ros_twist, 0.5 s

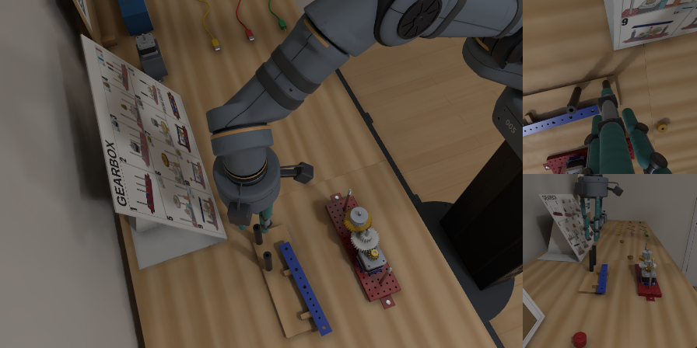R 609 -66 126, 0 -1 -100, 51 -86 0, 32. Base. Camera 666 251 868, -12 -48 -87, -95 32 -5

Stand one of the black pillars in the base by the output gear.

twist: {linear: {x: -0.003, y: 0.001, z: -0.078}, angular: {x: 0.00, y: 0.00, z: 0.00}}
gripper: {position: 0.032}
cmd_vel: {linear: {x: 0.000, y: 0.000}, angular: {z: 0.000}}
